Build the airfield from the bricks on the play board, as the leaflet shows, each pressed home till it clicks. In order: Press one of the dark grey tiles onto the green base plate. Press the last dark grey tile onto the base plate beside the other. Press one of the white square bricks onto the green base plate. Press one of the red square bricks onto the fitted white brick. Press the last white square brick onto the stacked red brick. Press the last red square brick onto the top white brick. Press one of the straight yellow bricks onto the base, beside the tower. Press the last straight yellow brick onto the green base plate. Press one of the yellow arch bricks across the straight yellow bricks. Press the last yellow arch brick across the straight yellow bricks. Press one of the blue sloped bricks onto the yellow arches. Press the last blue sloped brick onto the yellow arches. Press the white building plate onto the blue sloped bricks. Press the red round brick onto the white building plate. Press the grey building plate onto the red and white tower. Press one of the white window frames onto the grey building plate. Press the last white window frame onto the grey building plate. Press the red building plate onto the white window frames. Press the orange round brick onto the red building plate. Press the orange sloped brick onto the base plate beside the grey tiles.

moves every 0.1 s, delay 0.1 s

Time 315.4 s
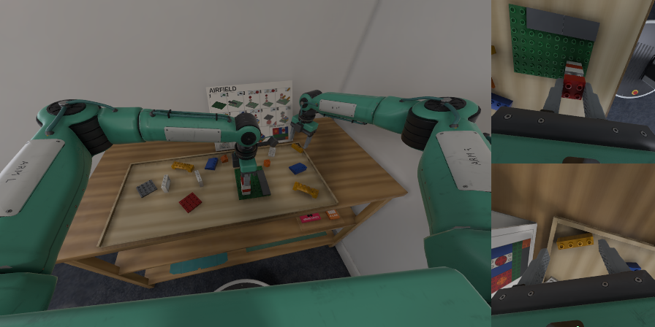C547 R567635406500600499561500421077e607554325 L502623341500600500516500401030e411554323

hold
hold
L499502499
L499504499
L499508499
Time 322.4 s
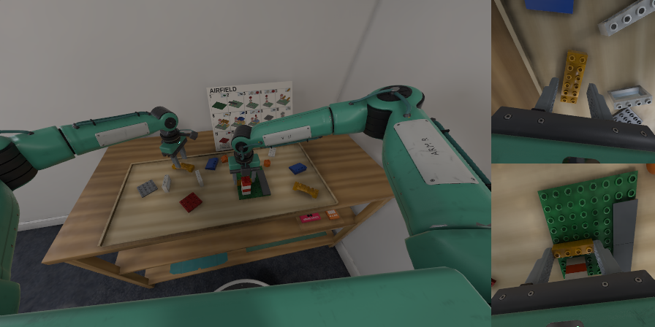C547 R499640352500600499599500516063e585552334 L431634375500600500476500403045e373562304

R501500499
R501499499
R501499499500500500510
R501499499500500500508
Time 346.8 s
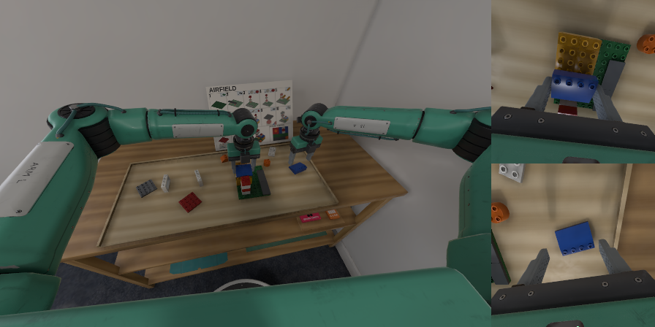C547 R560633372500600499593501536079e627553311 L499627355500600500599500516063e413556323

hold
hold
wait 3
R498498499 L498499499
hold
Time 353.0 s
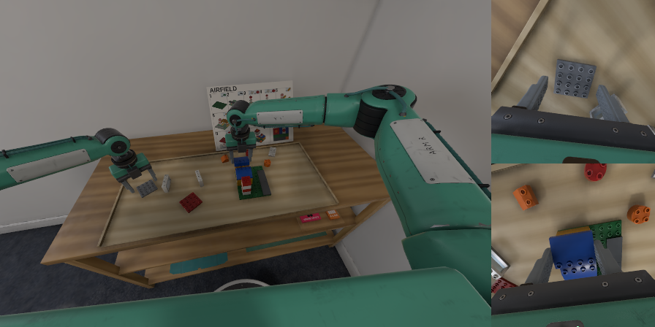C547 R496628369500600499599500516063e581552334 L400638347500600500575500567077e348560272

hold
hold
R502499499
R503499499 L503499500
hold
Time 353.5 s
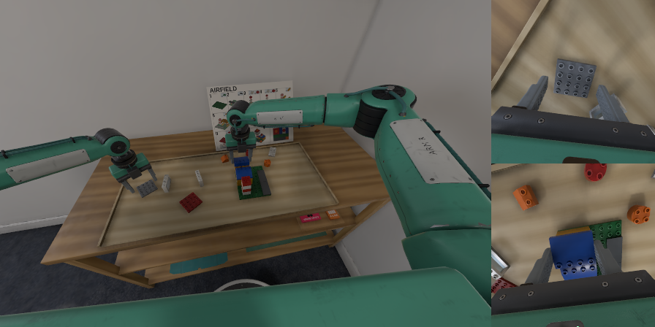C547 R496629369501600499599500516063e581552335 L400637347500600500574500567077e348560272

hold
hold
R502503495500500501500
R503507491
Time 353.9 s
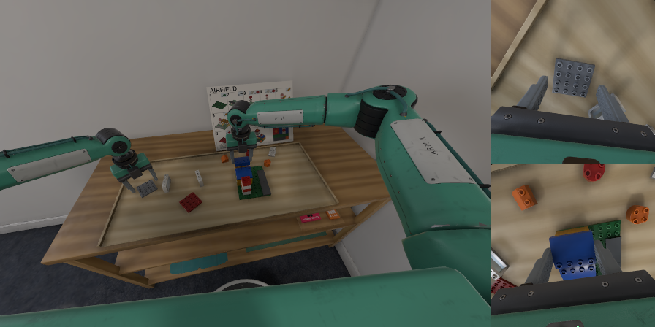C547 R497629369501600499599500516063e581552334 L400638347500600500574500567077e349560272

R503507492499500500500 L501498499
R501505496
R500503498
hold
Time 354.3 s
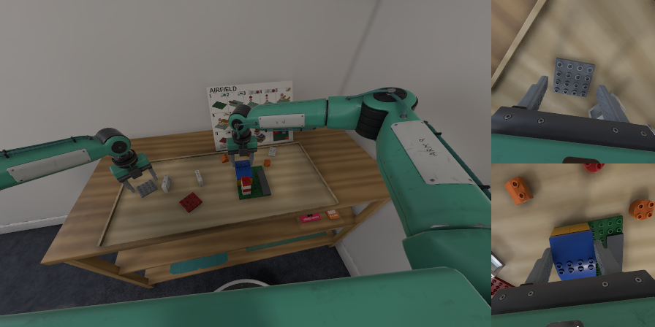C547 R497631367500600499599500516063e582553334 L400637347500600500574500567077e348560272

hold
R501504499
R501508499
R501516499
R502523499
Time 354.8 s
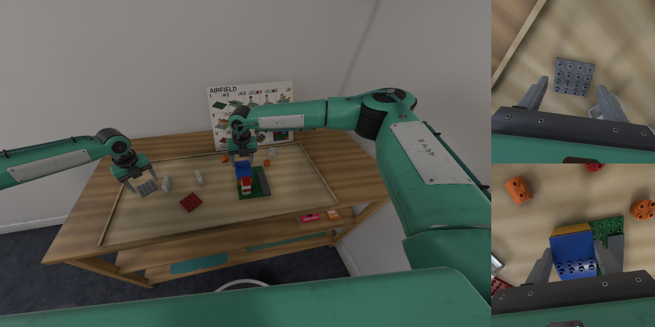C547 R497632367500600499599500516063e582553335 L400637347500600500574500567077e348560273

R502524499
hold
hold
hold
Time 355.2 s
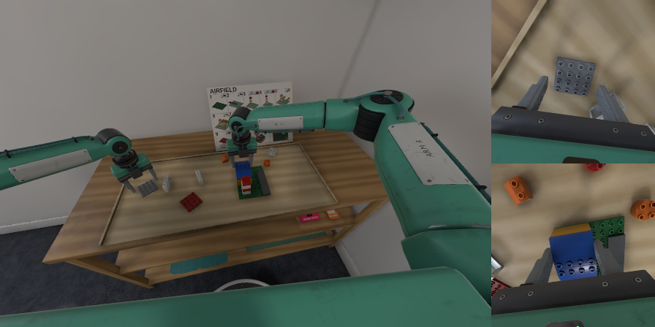C546 R497633368500600500599500516063e581555336 L400638348500600500574500567077e349560274

R502511499499500500500e500502500
R502502499
R502500499500500500500
R501500499500500500510
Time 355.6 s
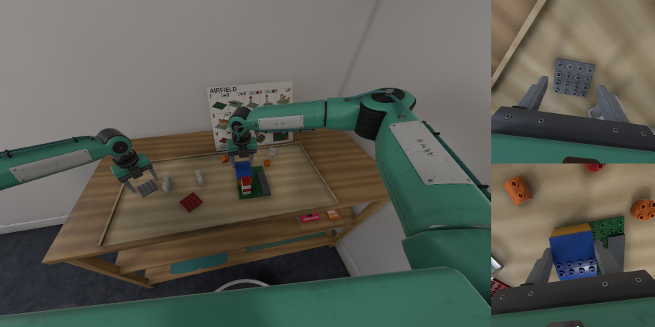C547 R497633367500600499599500516063e582553335 L400638348500600500574500567077e349560273

R501499498500500500508
hold
R502499499
R502497499
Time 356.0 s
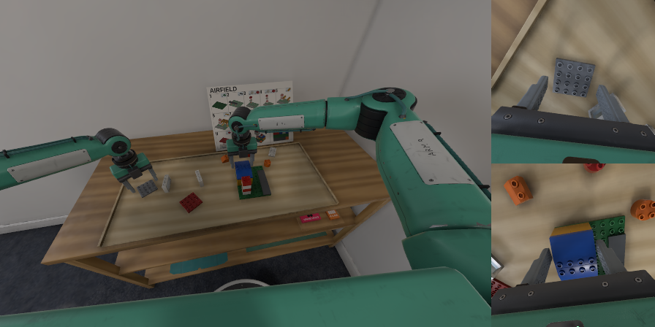C547 R497633367500600500599500516071e582553334 L400638347500600500574500567077e349560272

R501487499
R501478500
R505480503500501500500
R511487508500503500492
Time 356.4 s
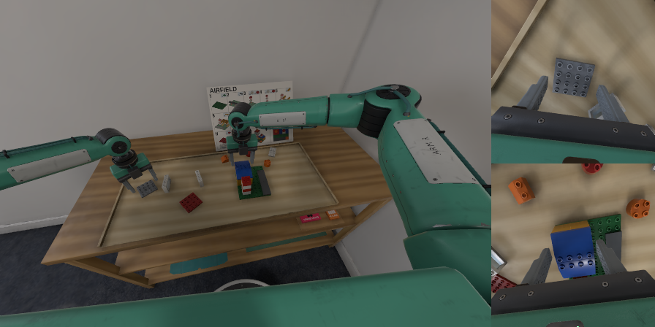C547 R497628367500600500599500516071e583551334 L400638347500600500574500567077e349560272

R525494521500508500500
R538498533500512500485
R547499541500515501500
R551502545501516501500e518504495
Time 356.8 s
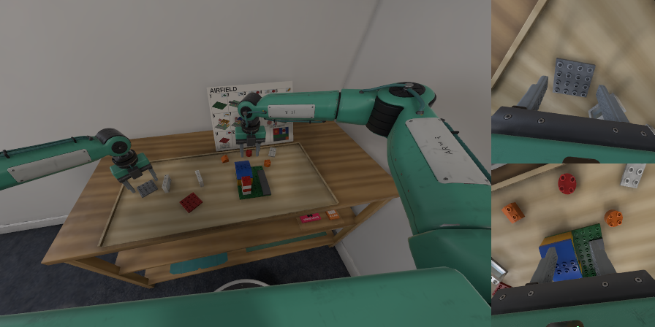C547 R508624376500600499600500505047e589550333 L400638347500600500574500567077e349560272

R551514545501516500500
R547527542501515500500
R536532531500511500500
R523529519500507499500
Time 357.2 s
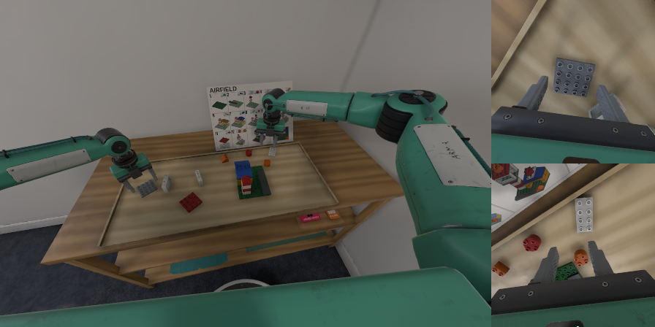C547 R529630396499600500598500480047e595554331 L400637347500600500574500567077e348560272

R510517509
R503504502501501500500
hold
hold
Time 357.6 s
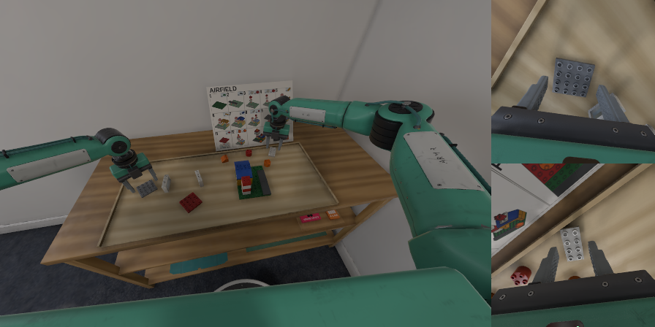C547 R536639401500600499597500474047e594559331 L400637347500600500574500567077e348560272

hold
hold
hold
R499499498
hold
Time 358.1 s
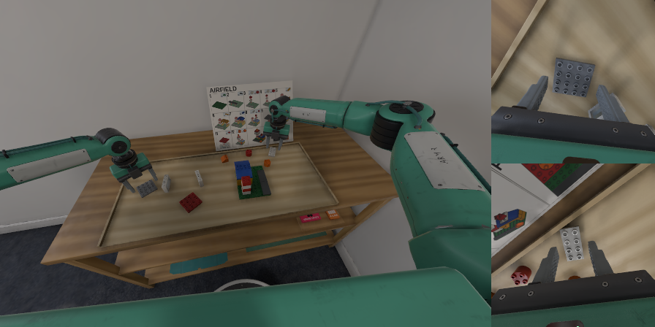C547 R535639401500600500597500474047e594559331 L400637347500600500574500567077e348560272

hold
hold
R500507499
R500514498
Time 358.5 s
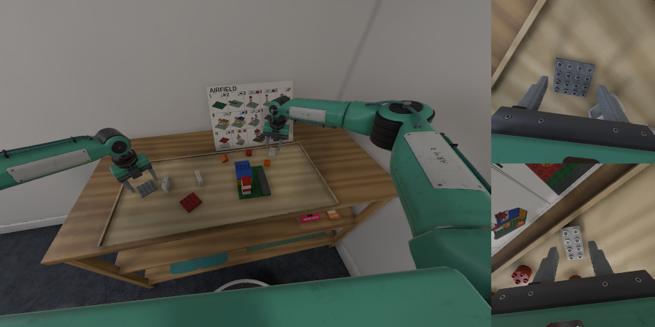C547 R535639401500600500597500474047e594559331 L400637347500600500574500567077e348560272

R500514498
R501508499
R501504499
hold
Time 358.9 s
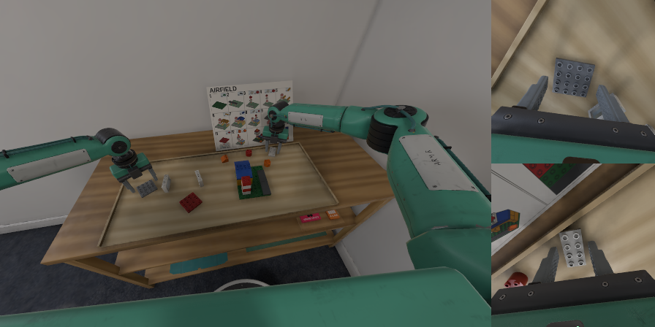C547 R535644400500600499597500474047e594562332 L400637347500600500574500567077e348560272

hold
R500499499500500500473
hold
hold
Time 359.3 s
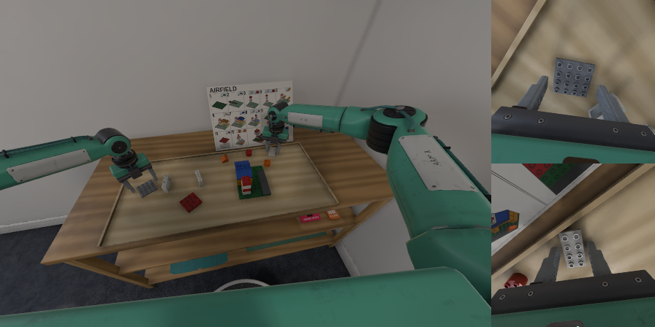C547 R535645400500600499597500474033e593562332 L400637347500600500574500567077e348560272

hold
hold
R501499499
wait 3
R501491499
R500482498501501500500
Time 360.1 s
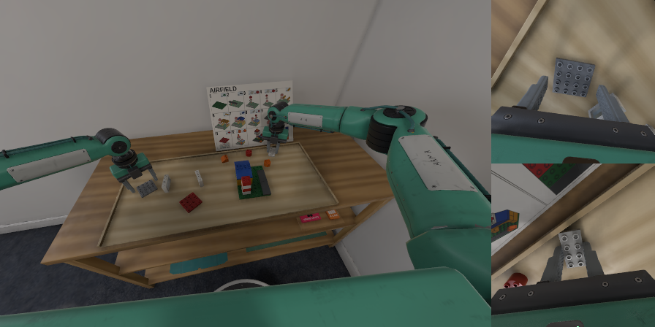C547 R535644400500600499597500474031e593562332 L400637347500600500574500567077e348560272

R494472491501506500500
R486464482500513500500
R473462469499524500500e500475498
R462466457499534500500e494474500
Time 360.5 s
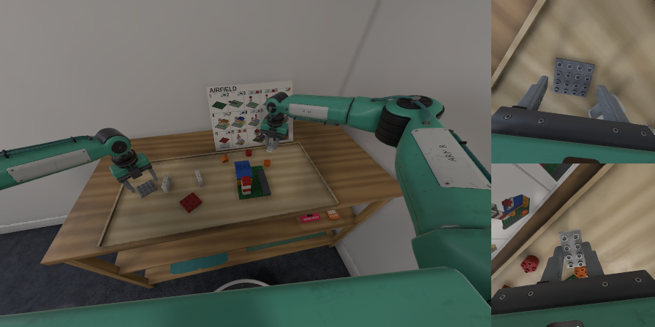C547 R530631395500600501591500459031e596556331 L400637347500600500574500567077e348560272

R456478451499540500500e490481501
R454489449499542500500e484486503
R455496450499541500500e478490505
R458500453499538501500e477492505
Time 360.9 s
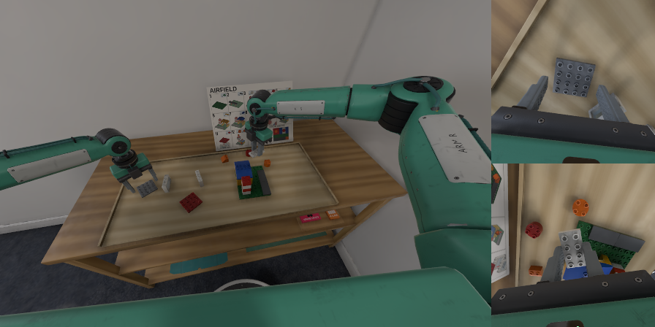C547 R510623374501600500552500415031e592546331 L400638347500600500574500567077e348560272

R470504465500529501500
R482505478500519500500
R492503489500509500500
R498501496
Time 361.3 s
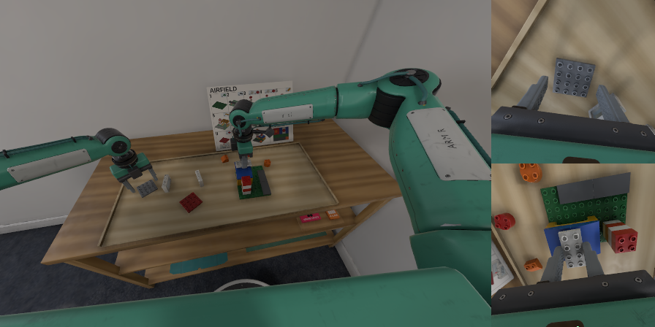C547 R498624361500600500517500401031e584543333 L400637347500600500574500567077e349560272

R501500499500500501500
hold
hold
R501503500
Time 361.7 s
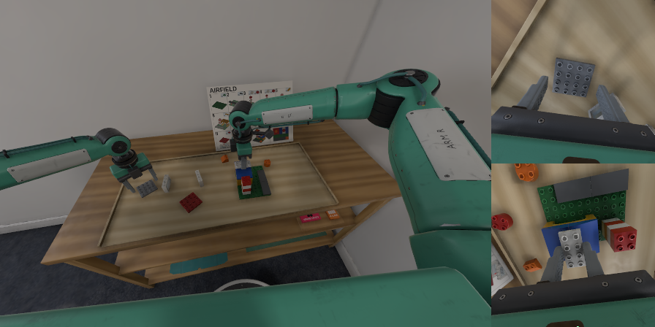C547 R498625361500600500516500401031e584543333 L400637347500600500574500567077e348560272

R501506501500500501500
R501507501
R501505500
hold
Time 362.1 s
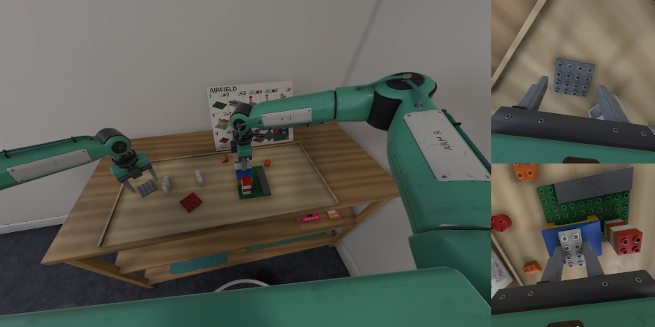C547 R498627362499600500516500401031e584545333 L400637347500600500574500567077e348560272

hold
R501503499
R501506499
R501512500
R501517500
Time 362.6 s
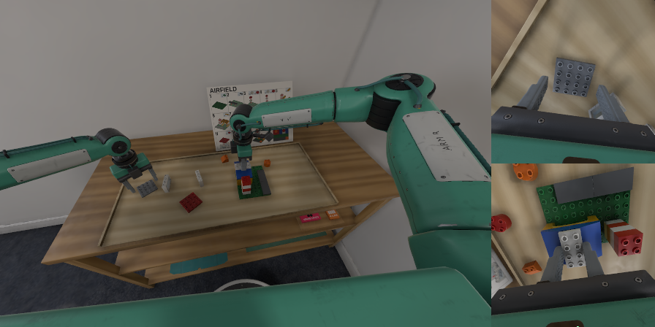C547 R498628362499600501516501401031e584546334 L400637347500600500574500567077e348560273

R501516500
hold
hold
R501507499
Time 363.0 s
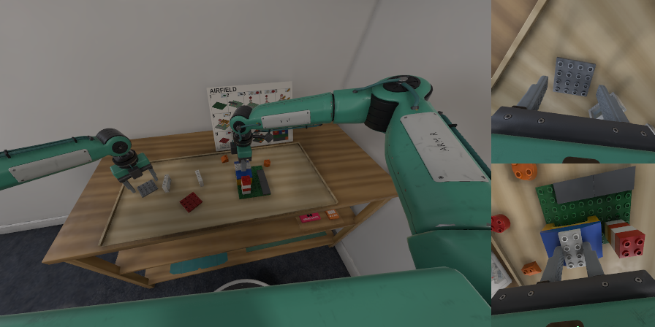C547 R498629363499600500516501401031e584547334 L400638348500600500574500567077e348560274

R501501499
R501499499
R501499499500500500510
R501499499500500500508
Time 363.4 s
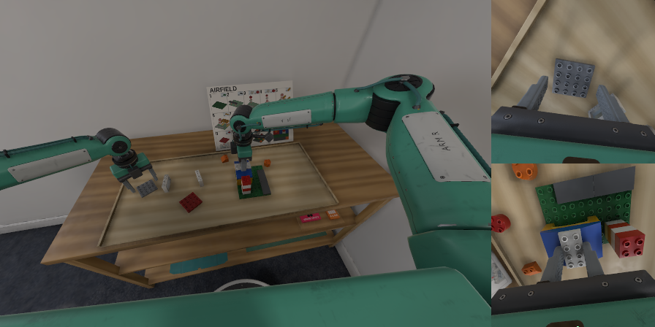C547 R498628362499600500516501401031e584546333 L400638347500600500574500567077e349560272

hold
hold
R501498499
R501491499
R501484501500498500500
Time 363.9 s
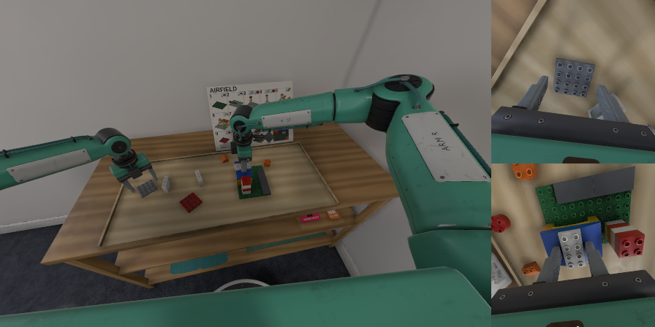C547 R498628362499600500516500401039e584546333 L400637347500600500574500567077e348560272

R503483509500491500500
R505486518500482500503
R507491529500472500500
R508497537501465500504e492508503
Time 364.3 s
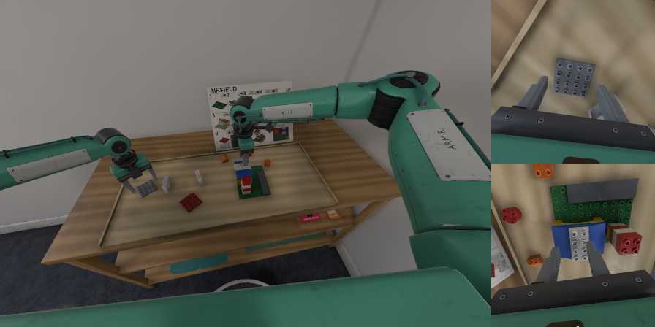C547 R499622366499600500530500405042e585544333 L400637347500600500574500567077e349560272

R509503540501461500500e489511504
R509509541501460499500e485516505
R509521540501461499500e481522506
R508530537501464500500
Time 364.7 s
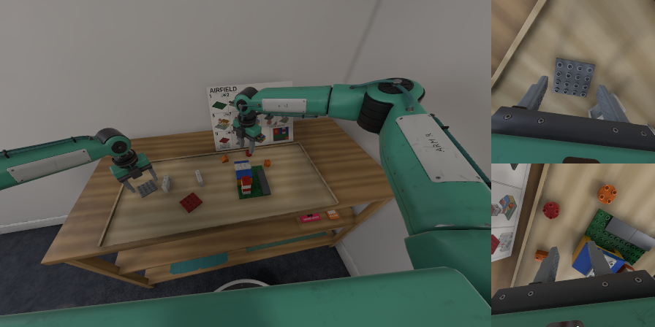C547 R502623384500600500577500436046e581549334 L400638347500600500574500567077e348560272

R507528528501474500500
R505520517501483500500
R503509507501491500500
R501502501
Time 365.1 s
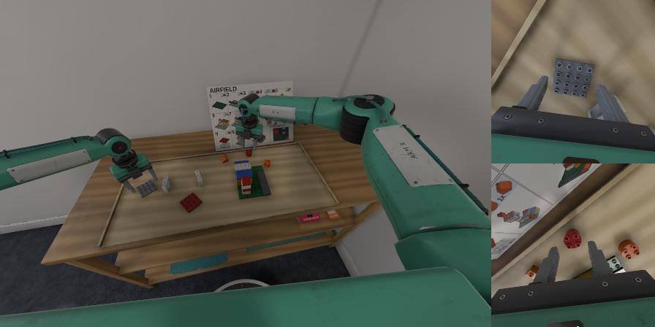C547 R505635396500600499596500473046e574558336 L400638347500600500574500567077e349560272

hold
hold
R500510498
R500519498
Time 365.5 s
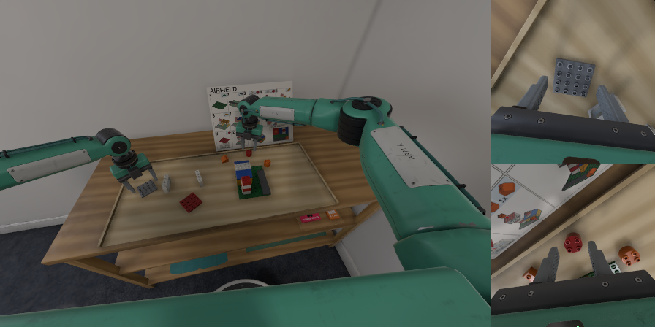C547 R505636397500600500597500475046e574559336 L400638347500600500574500567077e348560272

R501517499
R501510499
hold
R501500499
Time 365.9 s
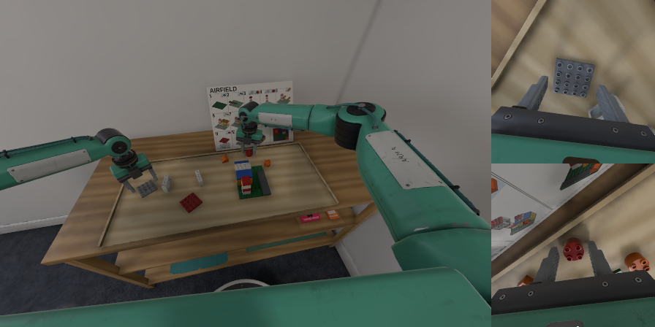C547 R505643396500600500597500475046e573563336 L400638347500600500574500567077e349560272

R501499500500501500474
R501499499
hold
hold
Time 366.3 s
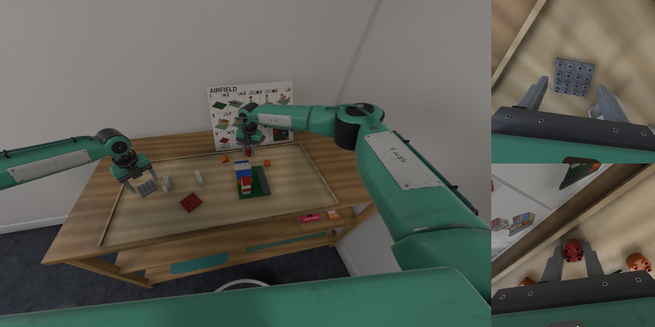C547 R505643396500600500597500474031e573563336 L400638347500600500574500567077e349560272

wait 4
R502499499
hold
hold
hold
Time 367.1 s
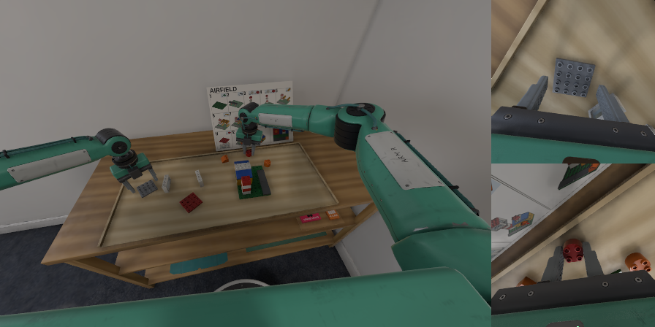C547 R505643396500600500597500474030e573563336 L400638347500600500574500567077e349560272

R500486497500499500500
R500472493500498500500
R498459481500494500500
R495455468500489500500
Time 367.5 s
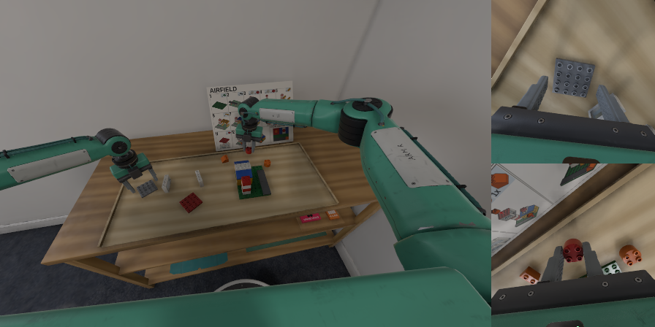C547 R505635394500600500597500476030e575560336 L400638347500600500574500567077e349560272

R493460457500485500500
R491471449499483500500
R491485448499483500500e511486496
R492496452499484500500
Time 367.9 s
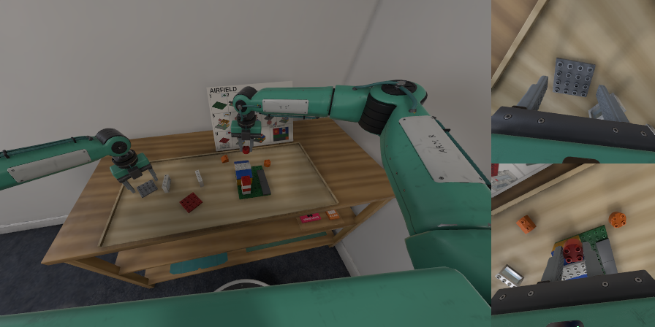C547 R501620376500600501600500499030e583549334 L400638347500600500574500567077e348560272

R494503463499488500500
R496506477499492500500
R499505489
hold
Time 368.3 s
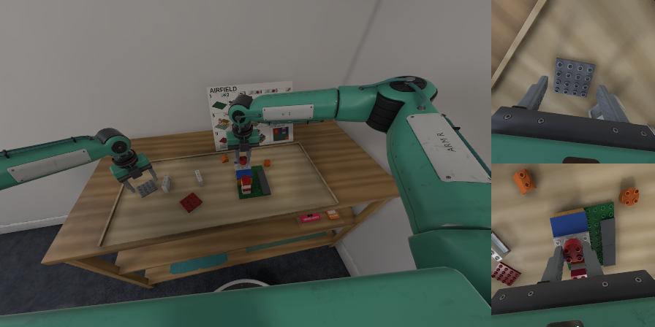C547 R498621362500600500599500516030e585547333 L400638347500600500574500567077e349560272

hold
hold
R500503499
R500507499
R500507499
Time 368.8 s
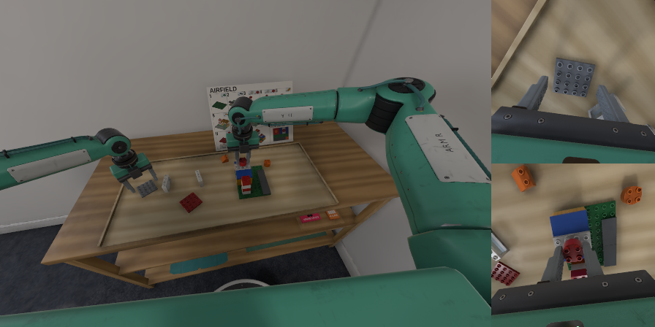C547 R498623362500600500599500516030e585547333 L400638347500600500574500567077e348560272

R501505500
hold
R501500499
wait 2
R501502499
R501504499
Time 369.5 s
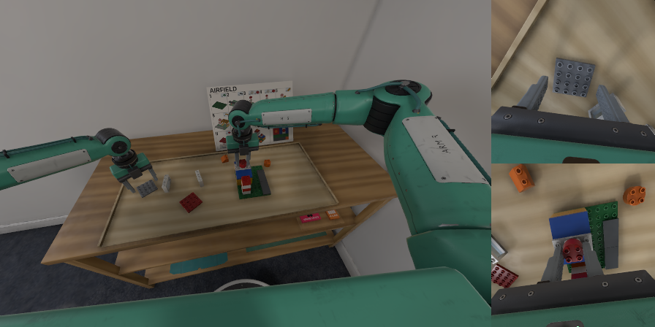C547 R498625362500600500599500516030e585549333 L400638347500600500574500567077e349560272

R501508499
R501511499
R501509499
hold
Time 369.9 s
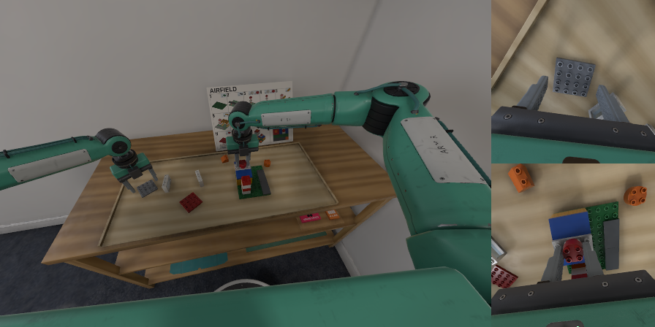C547 R498626363500600500599500516030e585550334 L400638347500600500574500567077e348560273

hold
R501504499 L500507500
R501500499 L500513500
R501499499 L500512500
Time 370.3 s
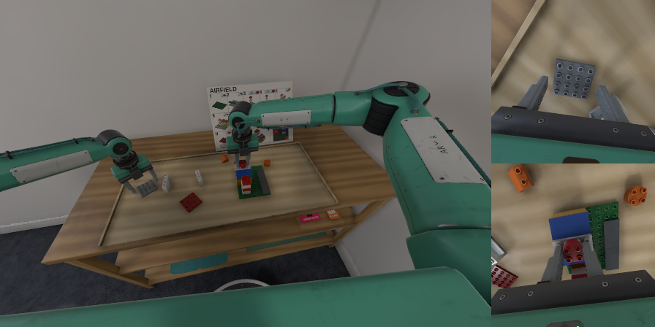C547 R498625362500600500599500516030e585549334 L400640347500600500574500567077e349561273

L501507499
L501503498
hold
hold
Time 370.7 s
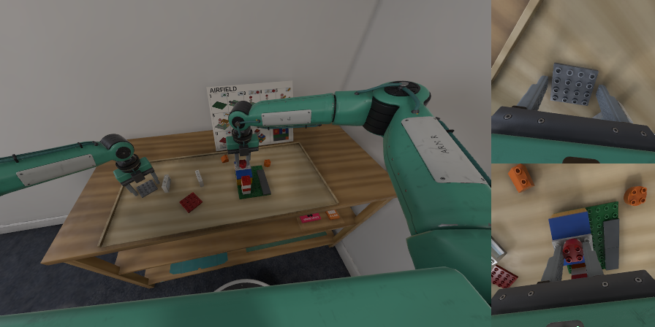C547 R498625362500600500599500516030e585549333 L400643347500600500574500567077e349562273

R501499499500500500510 L501499499500500500475
R501499499500500500509
hold
hold
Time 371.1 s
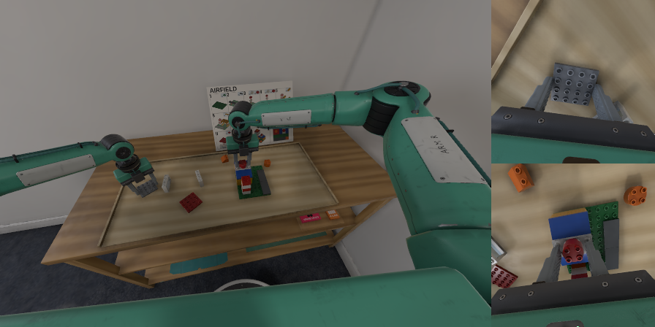C547 R498625362500600500599500516039e585549333 L400643347500600500574500567063e349562273

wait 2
R501495499 L501491500e501495503
R501489499 L501481500e501492500
R502482499 L506471499500501500500e501489501
R504479501500502500500 L513464498500502500500
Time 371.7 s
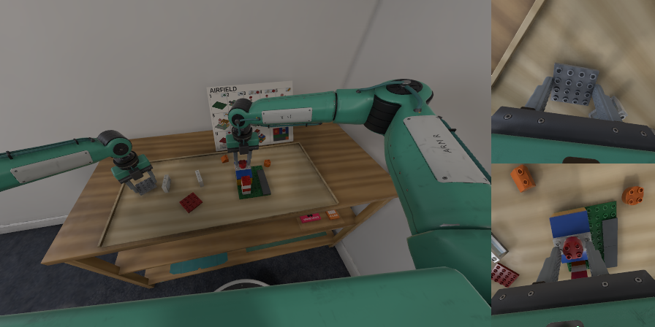C547 R498622362500600500599500516039e585548333 L400638347500600500575500567063e349560272

R512484510500508500500 L530461498500505501500
R523491520500516500503 L546462498500507501500
R536496532500525501500e518498495 L558467498500509500500e519486530
R545499541500532501504 L562474498500510500500e525485536
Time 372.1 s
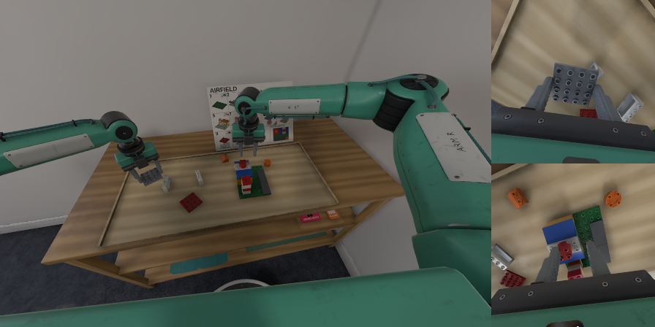C547 R505617369500600500600500498042e589545332 L416622346500600500580500560063e352555277

R549502544500536500500 L564485497499510500500
R550506544500536500500 L564495496500510500500
R548513544501535500500 L563499496500510499500
R545519541501532500500 L563499497500510499500e539497538
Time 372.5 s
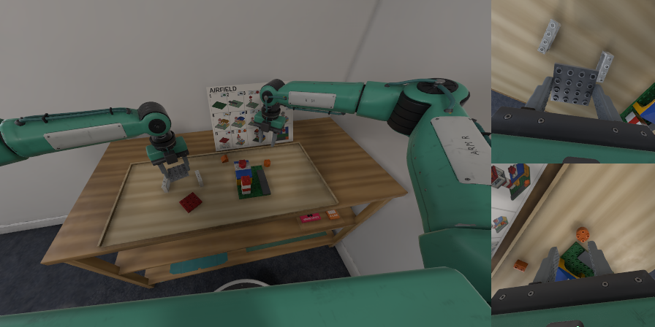C547 R526619388500600499584500446046e597546329 L444617345499600500588501547063e364550293

R534518530500524500500 L563499497500510499500e545497538
R521512518501515500500 L564499497500510500500e546498535
R509506508501507499500 L563499496500510500500e550500533
L562499497501510499500e551501529
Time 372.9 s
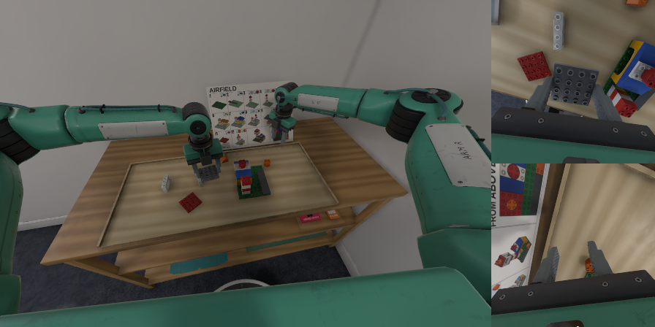C547 R540626400500600500563500422046e599551329 L472616343499600499594501533063e383548309

L560499497501510499500e551501525
L556500496500510499500
L542503497500507499500
L526506498500504500500
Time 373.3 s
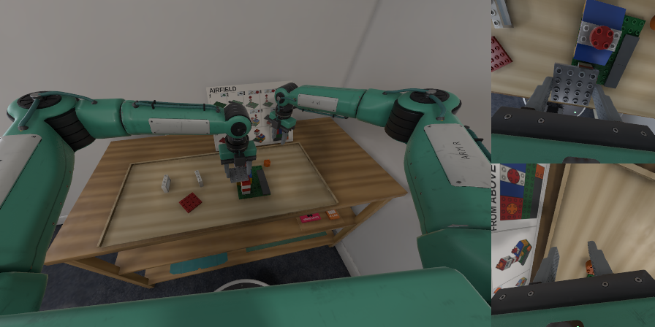C547 R539626400500600500563500422046e598552329 L497617342500600499598501518063e405549321

L511503499
hold
L499499499501500499500
hold
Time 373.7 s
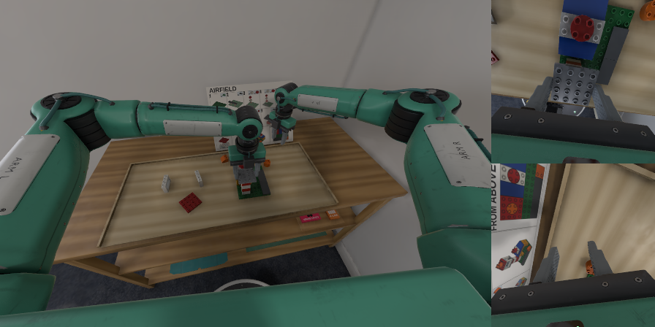C547 R539626400500600500563500422046e598552329 L502618342499600500599501516063e412550323

hold
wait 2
L498499499
R498499499 L497499499
hold
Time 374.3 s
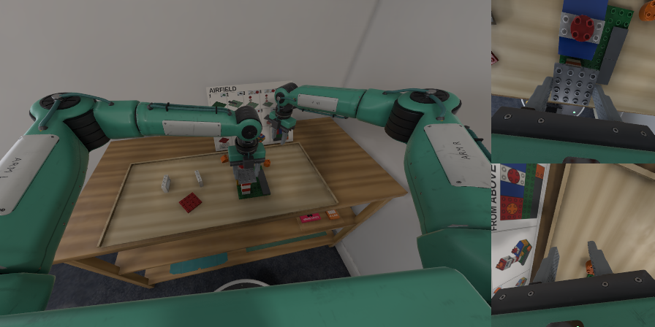C547 R539626400500600500563500422046e598552329 L502618342500600500599500516063e411550323

hold
L499500499
hold
L499501498
